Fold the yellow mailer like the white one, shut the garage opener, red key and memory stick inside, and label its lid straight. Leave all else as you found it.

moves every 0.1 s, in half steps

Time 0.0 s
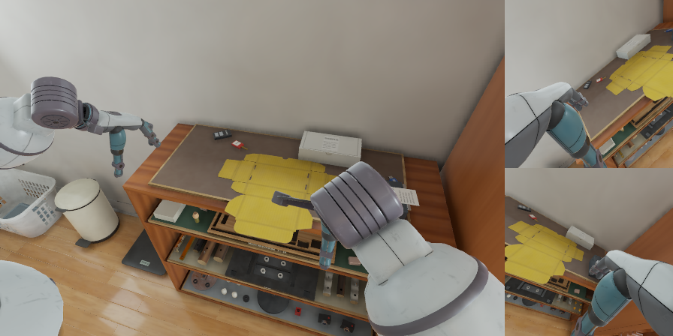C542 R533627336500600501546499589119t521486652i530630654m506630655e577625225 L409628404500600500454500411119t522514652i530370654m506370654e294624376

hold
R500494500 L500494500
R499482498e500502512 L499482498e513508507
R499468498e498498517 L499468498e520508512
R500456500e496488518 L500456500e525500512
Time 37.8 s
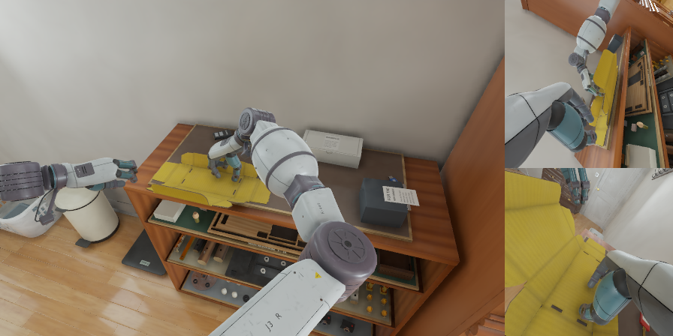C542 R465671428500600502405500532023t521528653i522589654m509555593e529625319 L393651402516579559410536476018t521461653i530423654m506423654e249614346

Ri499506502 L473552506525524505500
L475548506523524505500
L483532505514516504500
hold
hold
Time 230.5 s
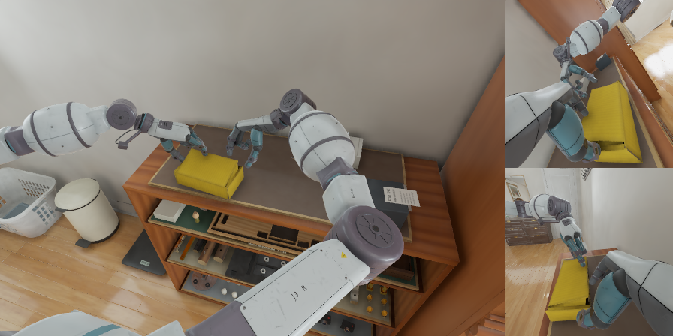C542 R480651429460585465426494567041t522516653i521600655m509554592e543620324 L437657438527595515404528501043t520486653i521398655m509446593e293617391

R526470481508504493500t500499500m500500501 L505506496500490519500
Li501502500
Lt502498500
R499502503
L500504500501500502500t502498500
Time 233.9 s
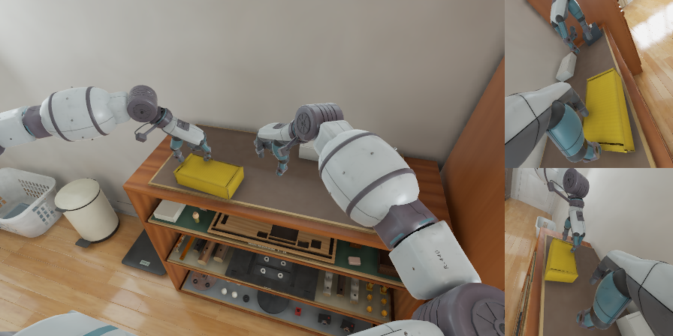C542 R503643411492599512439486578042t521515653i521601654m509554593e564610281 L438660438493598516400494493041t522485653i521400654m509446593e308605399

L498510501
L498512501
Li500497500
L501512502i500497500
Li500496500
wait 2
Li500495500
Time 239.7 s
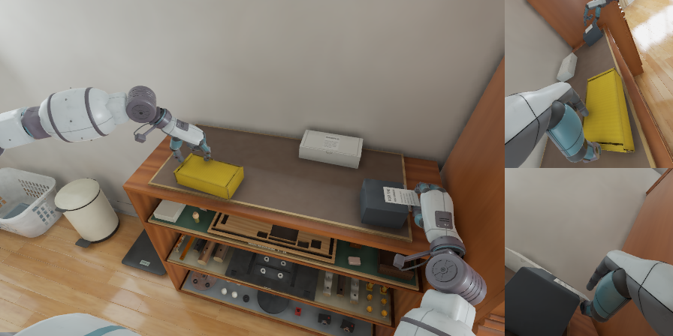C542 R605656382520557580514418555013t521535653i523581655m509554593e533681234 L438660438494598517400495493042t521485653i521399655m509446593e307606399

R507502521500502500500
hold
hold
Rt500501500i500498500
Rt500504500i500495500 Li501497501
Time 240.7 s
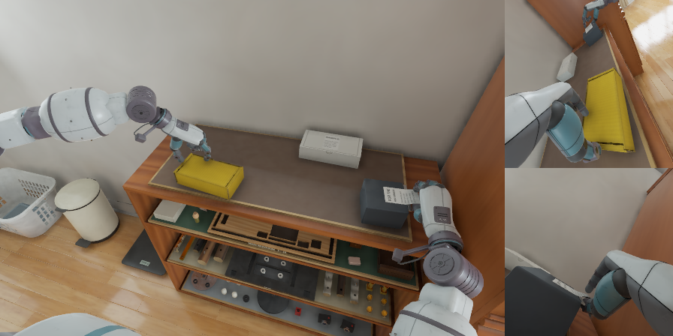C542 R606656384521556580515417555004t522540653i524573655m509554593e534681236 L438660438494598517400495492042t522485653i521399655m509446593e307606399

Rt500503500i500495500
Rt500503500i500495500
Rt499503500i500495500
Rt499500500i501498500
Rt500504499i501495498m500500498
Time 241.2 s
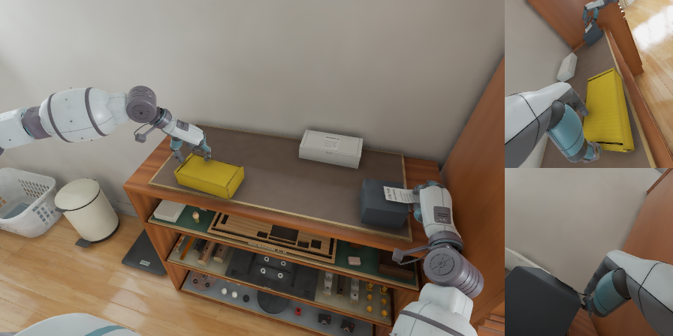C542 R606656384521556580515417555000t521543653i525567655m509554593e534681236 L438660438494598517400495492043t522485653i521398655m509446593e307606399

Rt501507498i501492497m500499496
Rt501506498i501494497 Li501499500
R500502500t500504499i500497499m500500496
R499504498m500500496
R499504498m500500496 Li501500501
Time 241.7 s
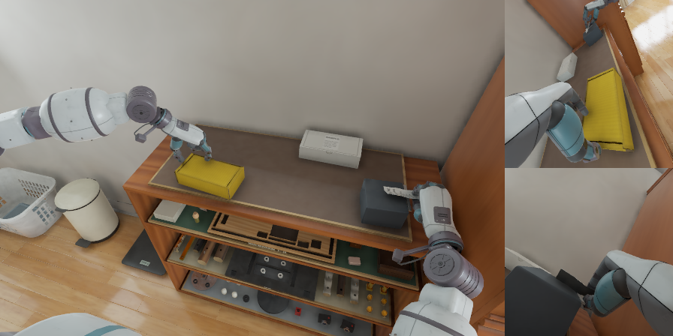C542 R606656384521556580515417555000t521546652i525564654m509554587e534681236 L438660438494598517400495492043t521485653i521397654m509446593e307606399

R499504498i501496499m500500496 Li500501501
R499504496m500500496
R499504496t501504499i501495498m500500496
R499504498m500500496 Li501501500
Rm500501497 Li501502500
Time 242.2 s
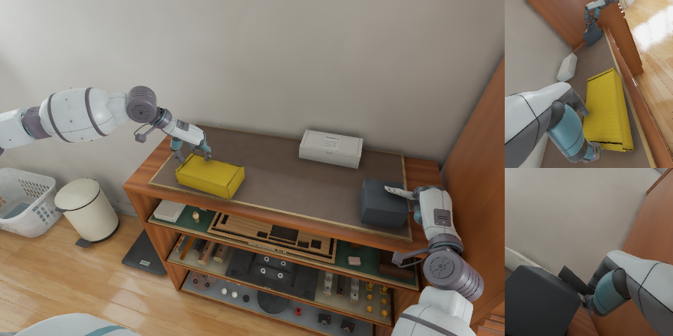C542 R605656383521556580515417554000t522546652i526563654m509554581e533682235 L438660438494598517400495493043t521485653i521397655m509446593e307606399

R500504500t500505499
Ri501494498m500502499
R501502502m500501499 Li501502500
Ri501493498
Li502503500
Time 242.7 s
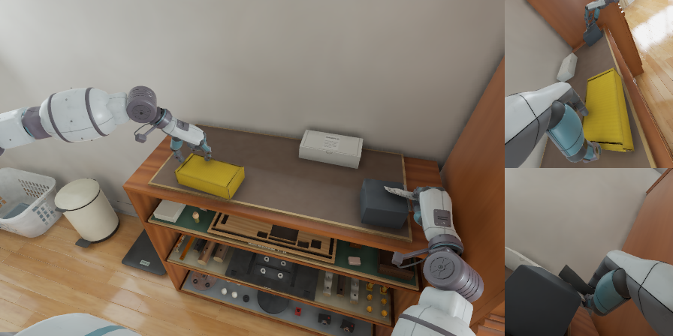C542 R605656383521556580515417554000t521547652i525564654m509556579e533682235 L438660438494598517400495493043t521485653i521397655m509446593e307606399

Rt500506498
Ri501492497
Rt500507498 Li501504500
R501504504t501507498
hold
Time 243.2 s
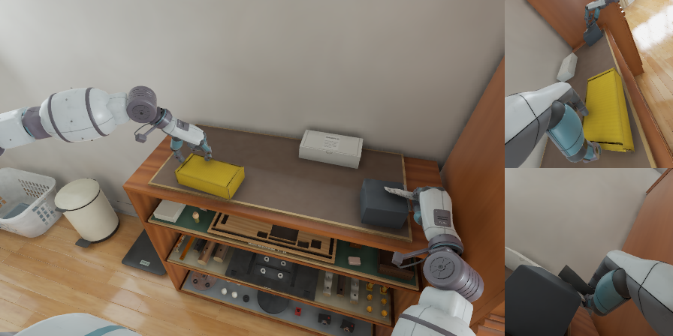C542 R605657383521556580515417555000t521547652i525563654m509556579e533682235 L438660438494598517400495492043t521485653i521398654m509446593e307606399

Ri502491497
Rt501509498i502490497 Li502504500
Lt500499500i501504500
R501490502 L497498499t500496500i501505500
R499470503 L494478495t500492500i500508500
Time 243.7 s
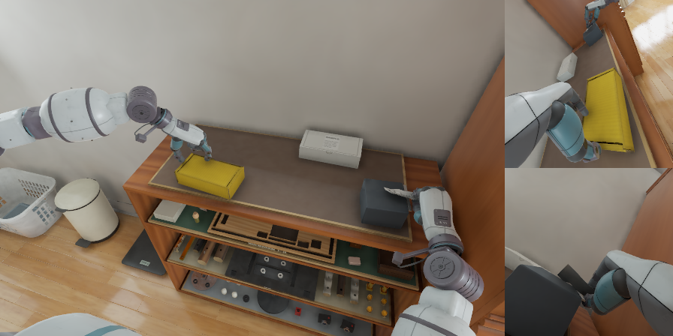C542 R605656383521557580515418555000t522547653i526563655m509556579e534681235 L438660438493598516400495492041t521484653i521399654m509446593e307606399

R497446503 L493464490503506503500t500490500i500510500
R494428502t501510496i501490496 L490466480511514501500t500489500i501510500
R471434507500492500500 L485478473515522502500t500490500i501511500
R435460518500482500500 L482484468517526501500t500491500i501511500e471488488
R409484531500476500500 L482486468519526500500t500492500i501511500
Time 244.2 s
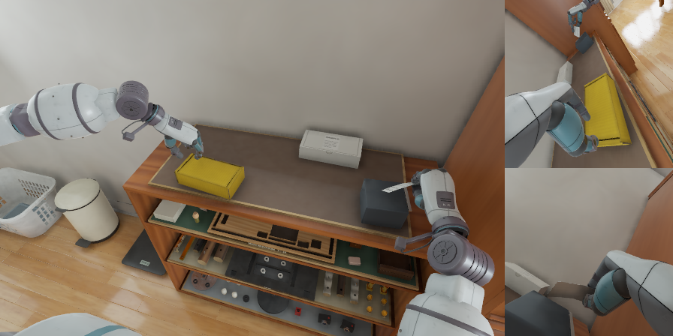C542 R598642385516557581511418556000t521547652i525562654m509556579e539675235 L435652433495596527400494506018t521469653i523415654m509446593e303603397

R401496533502474499500 L480488469519526500500t500491500i501509500
R399500534502472499500 L479488467517526501500t500492500i500504500
R401500533501472502500 L480488469516526499500t500498500i500503500
R399498534501472502500 L486492477512518498500t500498500
R399502534501472502500 L494498489504508501500i500503499m500500499
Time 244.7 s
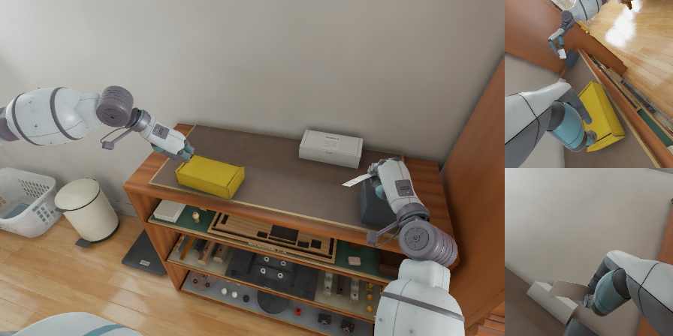C542 R572641394497556583498417556000t521547652i525562654m509556579e537678240 L430649426504591542404492526006t521461653i524424655m509446593e294602393

R400502536503472501500 L499500498t500499500i500501500m499500500
R402502535502472499500 Lm499500500
R402502535500472500500 Lt500496499i500503500m500500498
R399500534501472502500 Lt500499500i500500501m501500500
R399500534501472502500e492510547 Lt500498500i500502500
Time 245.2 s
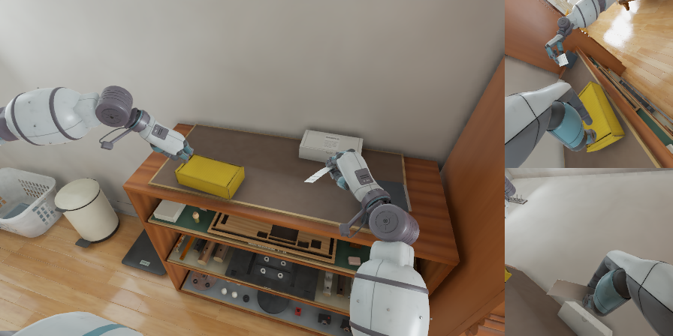C542 R548641403479556580486417554000t521547652i525562654m509556579e534682251 L430649426503591542404491527002t522459653i524426655m508446592e294602393

R399500534501472502500e492508549 Lt500501500i500498500
R402500535501472502500
R400500536501472502500 Lt500501500
R400500536500474500500
R400500536502474499500
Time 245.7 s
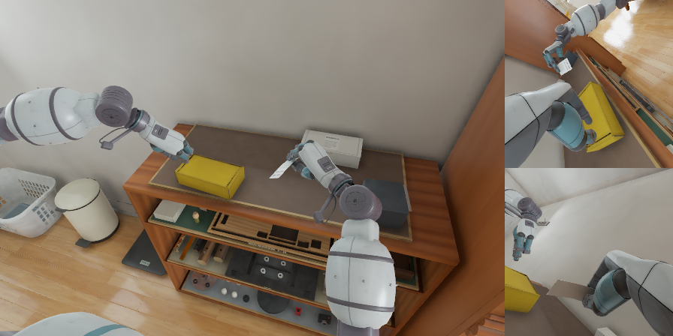C542 R520641412460555573474416548000t521547652i525562654m509556579e531685265 L430649426503591542404491527003t522459653i524425655m509446592e294602393

R402500535502474499500
R400500536501472502500
R400500536501472502500e477500568
R400502536501474502500
R402502535500474500500
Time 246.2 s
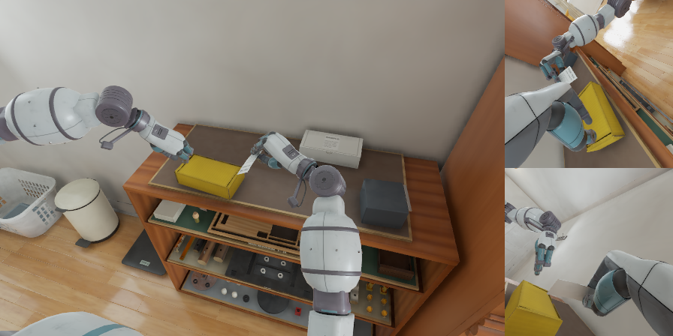C542 R491641422442554561463416539000t521547652i525562654m509556579e525686283 L430649426503591542404491527004t521459653i524425655m509446592e294602393

R400500536500474500500
R398498536500474500500
R398500536500474500500
R408508533500474500500
R421520529501478502500e463496556
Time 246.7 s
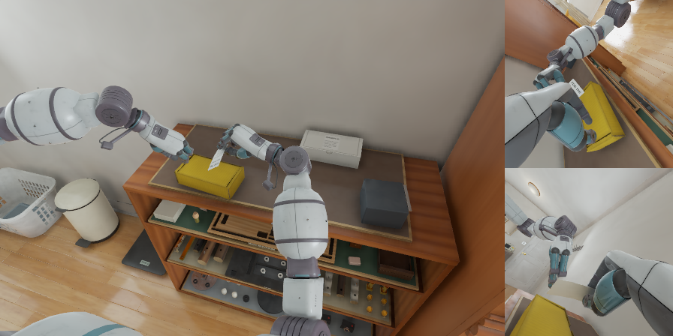C542 R464642431429554545454416529000t521547652i525562654m509556579e515685302 L430649426503591542404491527004t522459653i524425655m509446592e294602393

R447534519501486502500
R478546509
R496538501
hold
hold
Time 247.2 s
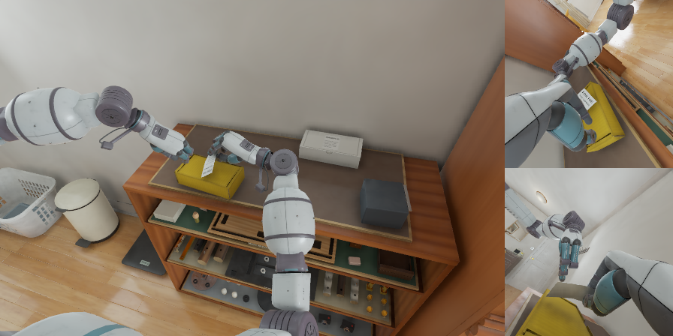C542 R457650434426553541453415526000t521547652i525562654m509556579e510688305 L430649426503591542404491527004t522459653i524425655m509446592e294602393

R500500500
hold
hold
hold
R501498497
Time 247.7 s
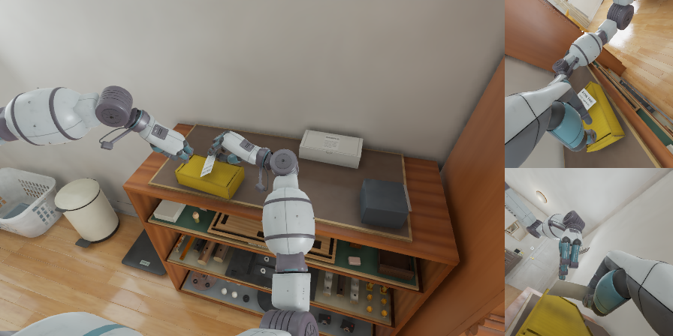C542 R457650434426553541453415526000t521547652i525562654m509556579e510688305 L430649426503591542404491527004t522459653i524425655m509446592e294602393

hold
R500498500
hold
hold
R497502499499510498500t503511497
R496504499499522498500
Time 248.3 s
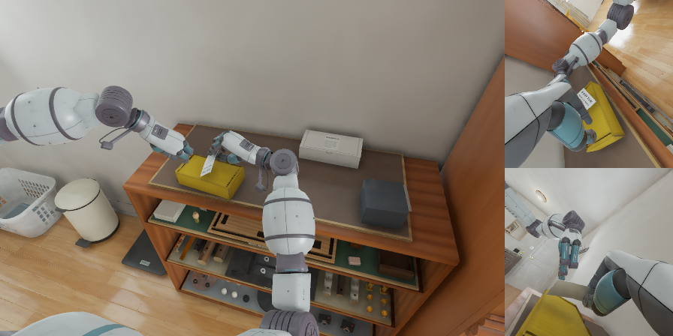C542 R457650434427554543453416527000t521547652i525562654m509556579e510688304 L430649426503591542404491527004t521459653i524425655m509446592e294602393

R495506497500530500500
R495506497502530499500
R496508499502522499500
R498510501503514501500
R498516501501506502500
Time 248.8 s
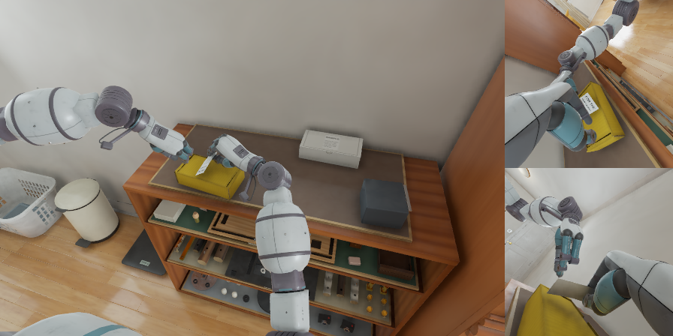C542 R456652434438554557460416536000t521547653i525562654m509556579e510693295 L430649426503591542404491527004t522459653i524425655m509446592e294602393

R498516501
R500512500
hold
hold
hold
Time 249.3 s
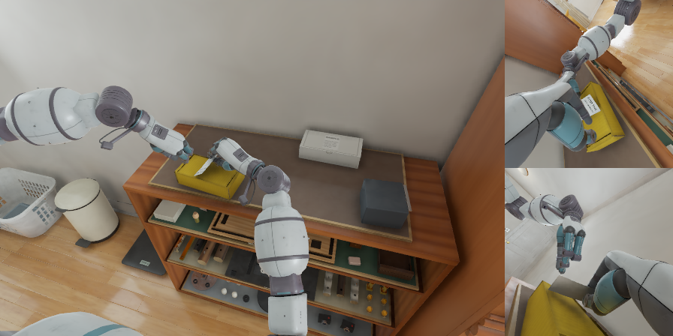C542 R456654434438553558460415536000t521547653i525562654m509556579e509694294 L430649426503591542404491527004t521459653i524425655m509446592e294602393

L520494490
L544490480e535490518
L568490470502500499500e552488526
L575494466e561492527
L568498468e558498524
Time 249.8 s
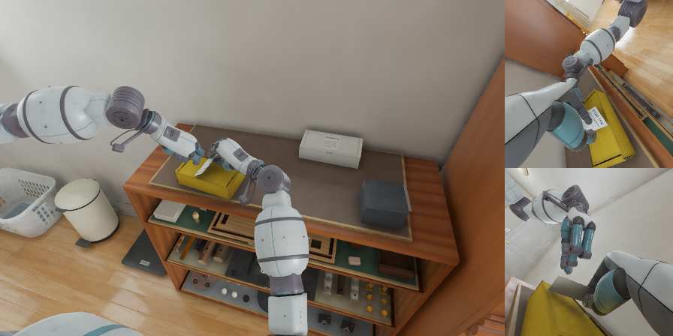C542 R456654434438553558460415536000t521547653i525562654m509556579e509694294 L442647420504590542404491527004t522459653i524425655m509446592e304600398

L549502476e545500517
L526502488
L509500495
hold
hold
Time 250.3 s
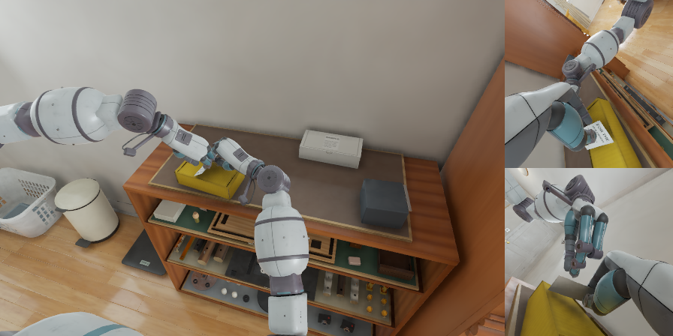C542 R456654434438553558460415536000t521547653i525562654m509556579e509694294 L449648417503590542404491526004t522459653i524425655m509446592e311600400

Rt500499500i500503501
Rt499500500
Rt500501500
Ri499503501
Rt501500500i499503501
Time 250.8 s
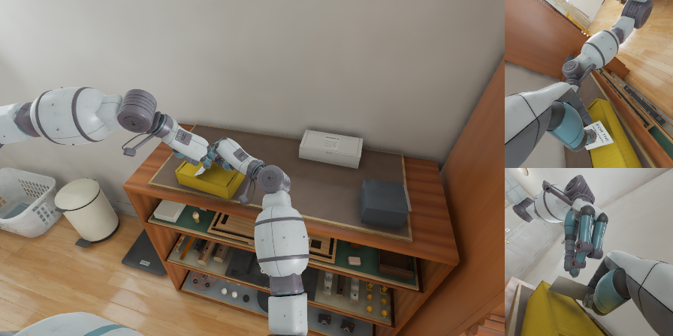C542 R456654434438553558460415536000t521547653i525566655m509556579e509694294 L449648417504590542404491527004t522459653i524425655m509446592e311600400

Ri499503501
Ri499503501
Ri500503501
hold
Ri500503501
hold
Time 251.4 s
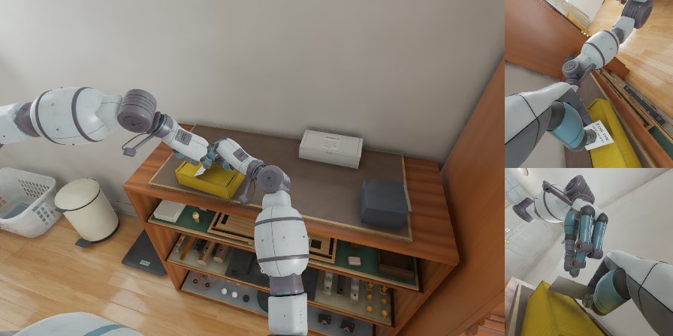C542 R456654434438553558460415536000t522547653i524570657m509556579e509694294 L449648417504590542404491527004t522459653i524425655m509446592e311600400

hold
Ri499503500 L500508500
Ri499503500 L500518500
L500524500
Ri500503500 L500524500
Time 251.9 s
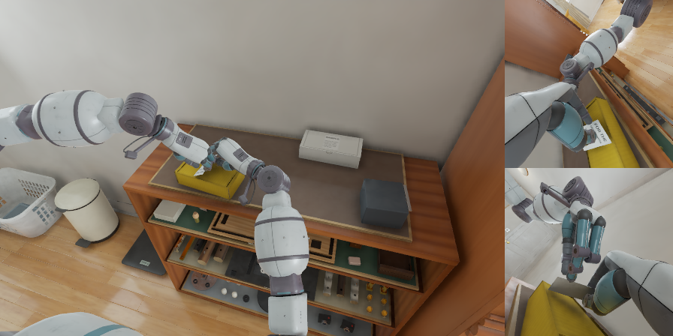C542 R456654434438553558460415536000t522547653i523575657m509556579e509694294 L449651417503590542404491527004t522459653i524425655m509446592e311602400

Ri500503500 L500524500
L500524500
Ri499503500 L500522500
Ri499503500 L500520500
Ri499503500 L500518500
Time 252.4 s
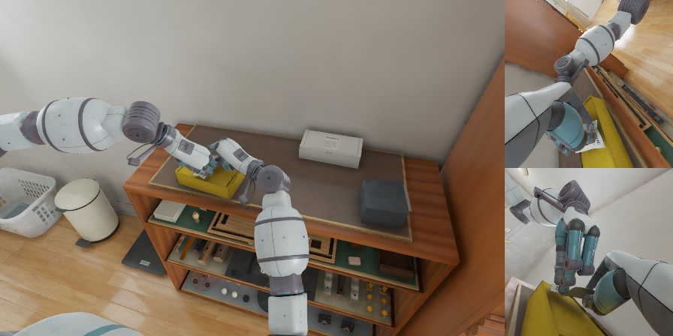C542 R456654434438553558460415536000t522547653i523579657m509556579e509694294 L449656417504590542404491527004t522459653i524425655m509446592e311605400

Ri500503500 L500514500
Ri500503500 L500512500
Ri500503500 L500508500
Ri499503500 L500506500
Ri499503500 Lt500498500i500502500
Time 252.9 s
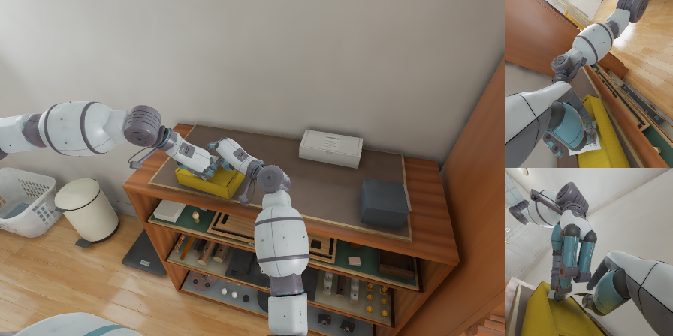C542 R456654434438553558460415536002t522547653i523583657m509556579e509694294 L449659417504590543404491527004t521459653i524425655m509446592e310607400

Ri499504500 Lt500495499i500505499m500500497
Ri500504500 Li501505499m500501496
Ri499504500 L498502501t500497499i500503499
Ri500503500 L496492499t501500500i500501499m500500496e496488499
L496480499t501501501
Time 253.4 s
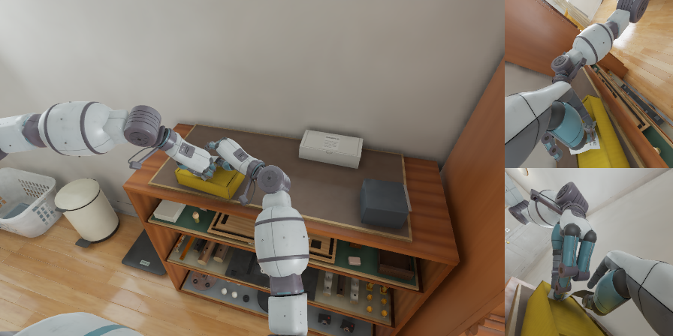C542 R456654434438553558460415536005t522547653i522589657m509556579e509694294 L449659417504590542404491527000t521456652i524427654m509446588e310606400

Ri500501500 L496468499i500499500
R500500500 L496462499t500503501i500497501m500500503
L496462501m500500503
L498476501
Lm500500503
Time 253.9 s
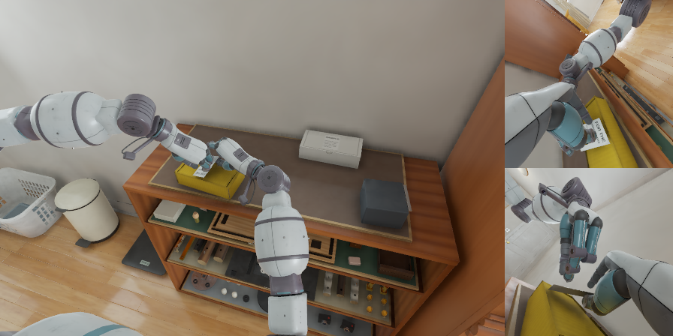C542 R456654434438553558460415536006t522547653i522590657m509556579e509694294 L448650417504590543404491527003t522459653i524425655m509446589e309602400

Lm499500504
hold
L500494500
L498488501
L498488501
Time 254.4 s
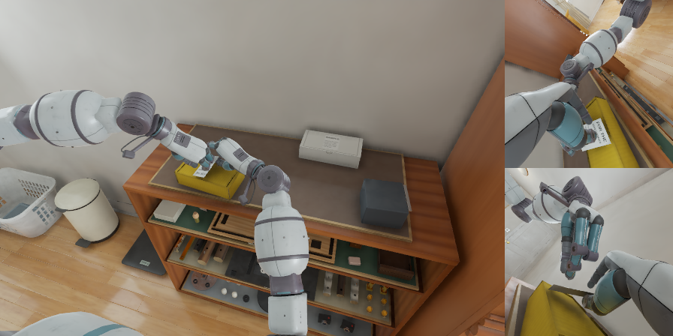C542 R456654434438553558460415536006t522547653i522590657m509556579e509694294 L447649417504590543404491527003t522459653i524425655m508446593e309602400

hold
hold
hold
hold
R501500502500496500500 L487506506
R499500503500492500500 L479514513
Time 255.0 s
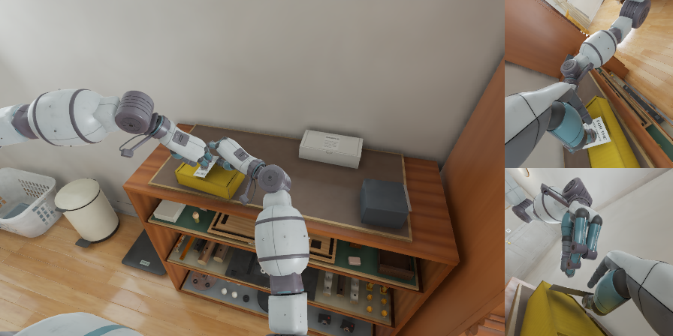C542 R457654434437553557460415535006t522547653i522590657m509556579e509694294 L446649417503590543404491527003t522459653i524425655m508446593e309602400

R497500505500492500500 L479520513
R499500504500492500500 L488522508
R501500504500490500500 L494514502
R501498504500492500500 L500506500
hold
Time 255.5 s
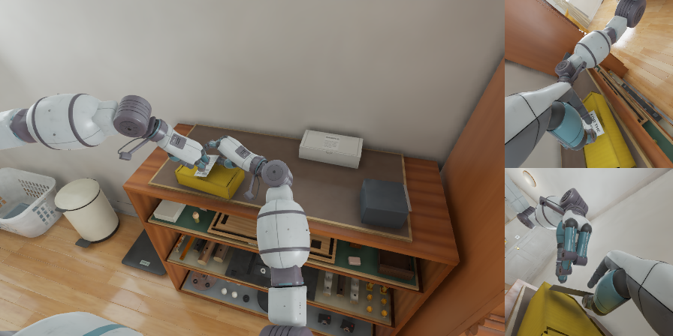C542 R456654435433553552457415532006t522547653i522590657m509556579e508692299 L444653419504590543404491527003t522459653i524425655m508446593e306604398

R500500500500498500500
hold
R500500500
hold
L500504500
L501512502
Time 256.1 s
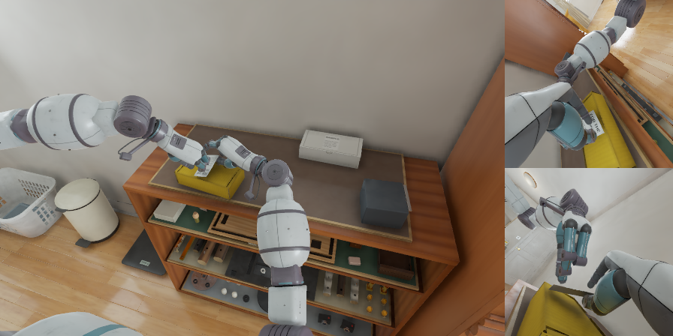C542 R456654435433553552457415532006t522547653i522590657m509556579e508692299 L444653419504590543404491527003t522459653i524425655m508446593e306604398

L501518504
L503520503
L505518503
L505518503
L503514503
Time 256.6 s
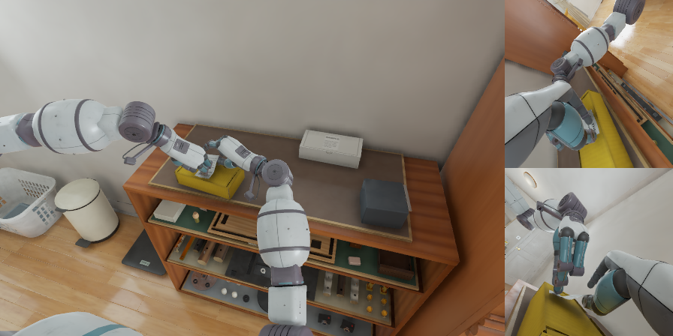C542 R456654435433553552457415532006t522546653i522590657m509556579e508692299 L445658420504590542404491527003t522459653i524425655m508446593e307607399

L503512501
L500508500
L500506500
L500506500498500501500i499499501e498494501
Rt499501500 L500504500
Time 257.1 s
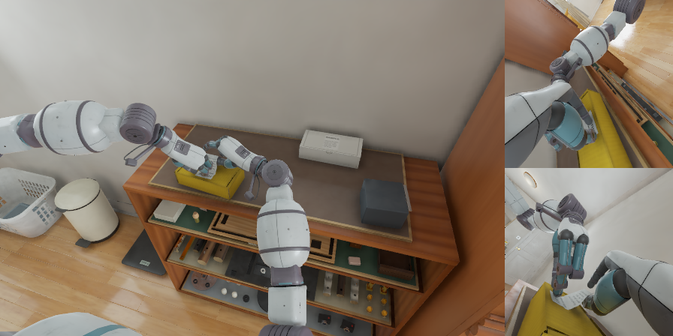C542 R456654435433553552457415532006t522546653i522590657m509556579e508692299 L445659420504591542404492527003t522459653i524426655m508446593e307607399

hold
hold
R497500499 L497504499i500498500
R497500497 L497504497i500497500
R497500497 L496504495
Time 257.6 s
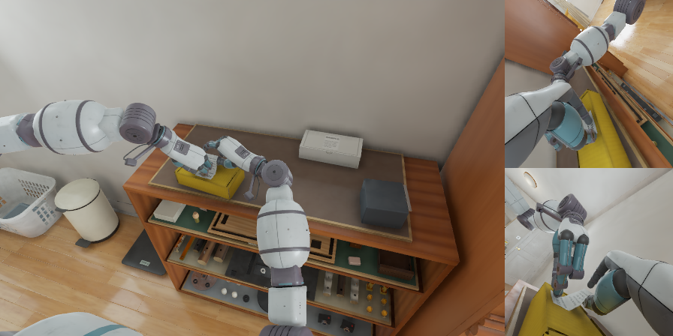C542 R456654435433553552457415532006t521547653i522590657m509556579e508692299 L445659420504591542404492527003t522459653i524425655m508446593e307606399

R497500497 L496504495
R497502497
R497502499 Li500499501
L497504499
hold
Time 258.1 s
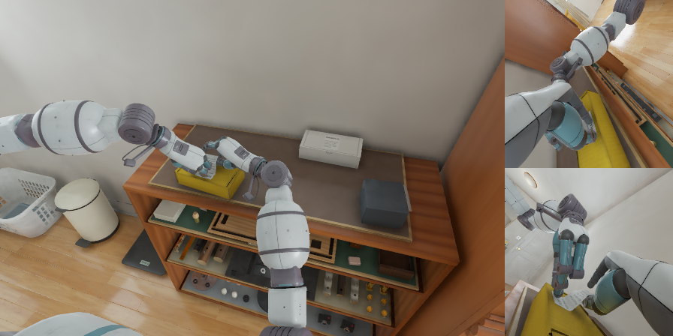C542 R455654434433553552457415532005t521547653i522590657m509556579e508693298 L444659419504591542404492526004t522459653i523424655m508446593e306606398

Ri500501500
Ri502503500
Ri502503500 L500506500
Ri502503500 L502508506
Ri502503500 L504512513
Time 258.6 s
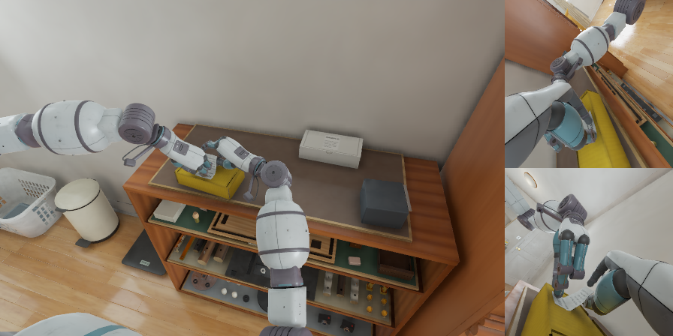C542 R455654434433553552457415532007t521547653i524593657m509556579e508693298 L444659420504591542404492527003t522459653i524425655m508446593e306607398

Ri502503500 L503514518500500500500i500499500
Ri502503500 L502514518
Ri502503500 L500512515
Ri502503500 Li499497500
Ri502503500
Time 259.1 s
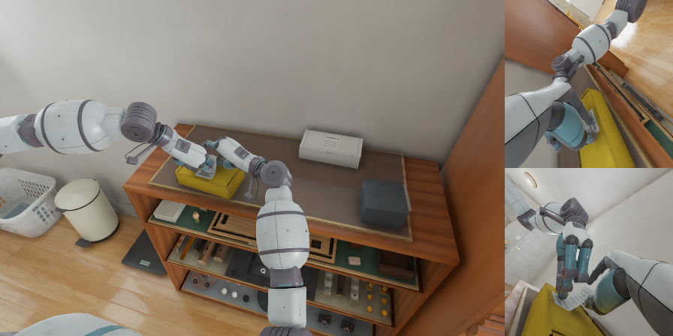C542 R455654434433553552457415532009t521547653i527598657m509556579e508693298 L445659422505591542404493527003t522459653i524426654m508446593e307607399

Ri502503500 Li499496501
R501500502i502503500 L497512505
R502498506i501503500 L497514505i499496501
R504498511 L499516504
R504498513 L499516504i499496501
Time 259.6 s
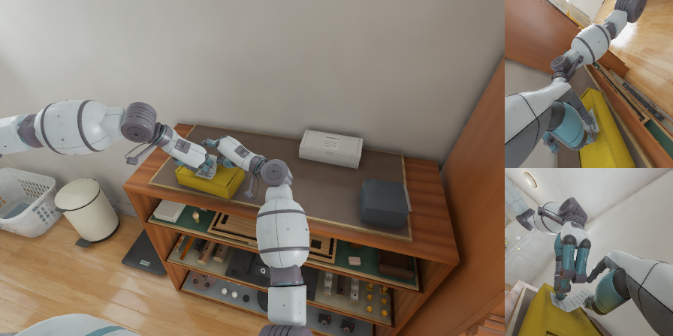C542 R456653435433553552457415532011t521547653i529602657m509556579e508692299 L445659422505591542404493527003t522459653i524426654m508446593e307607399

R506498513
R506500513 L497516503i499495502
R508500512 Li499494502
R508500512
R508500512 L499518504
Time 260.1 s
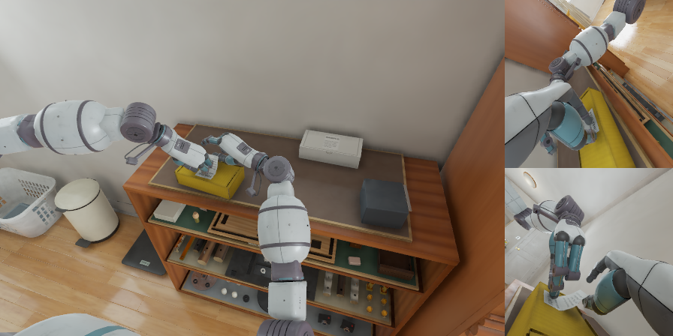C542 R457653438433553552457415532011t521547653i529602657m509556579e508691302 L445659422505591542404493527003t522459653i524426655m508446593e307607399

R506502513
R506502513 Li499494502
R508500512 Li499493502
R507500510
hold
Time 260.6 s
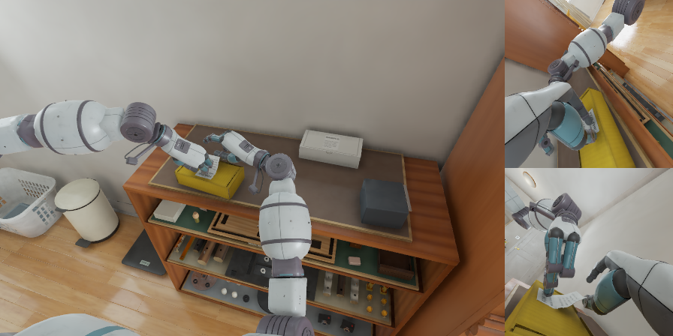C542 R459652440433553552457415532011t521547653i529602657m509556579e508690304 L445659422505591542404493527003t522459653i524426655m508446593e307608399

Li499492501
hold
L499516504
L499516504i499492502
hold
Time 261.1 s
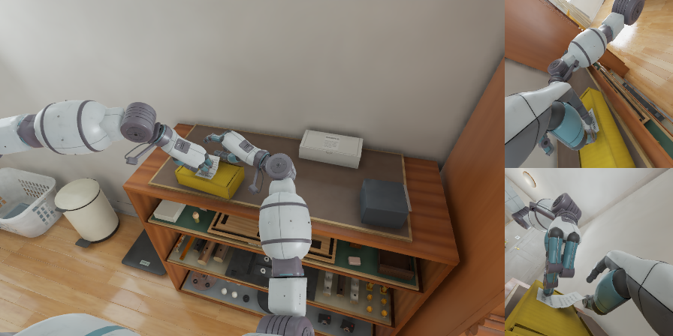C542 R459652440433553552457415532011t521547653i529602657m509556579e508690304 L445659422505591542404493527003t522459653i524425655m508446593e307608399

R501504504 Li499491502
R502506506
hold
R501502504
hold
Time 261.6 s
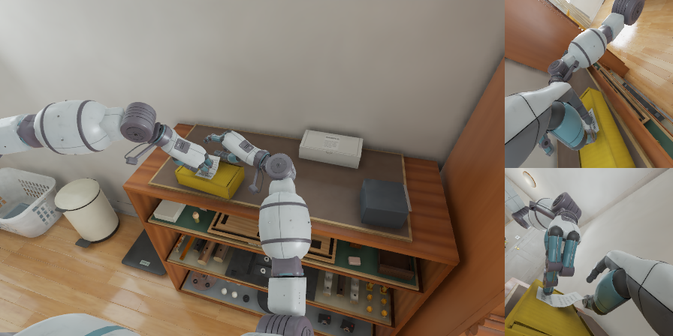C542 R459653440433553552457415532011t521547653i529602657m509556579e507690304 L445659422505591542404493527003t522459653i524425655m508446593e307607399

hold
R520490502
R539478498497500499500 Li499491502
R559472480494502494500i501501500
R565474461490502488500e570466468 L501518504
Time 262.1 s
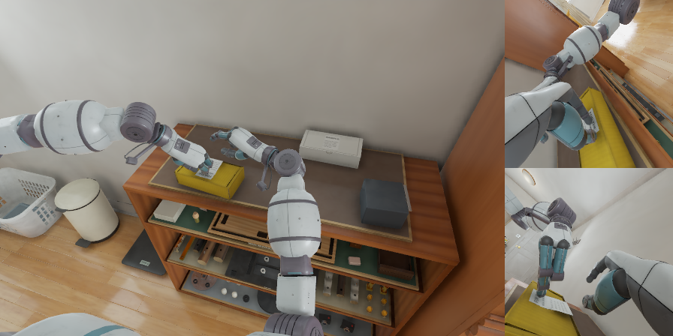C542 R467648437435557551455418534012t521547653i530602657m509556579e512687303 L445659422505591542404493527003t522459653i524425655m508446593e307607399

R571470446489502485500 Li498491502
R573470439486502483500
R574472437484502482500 Li498490502
R574472437484502482500
R574472437486502481500
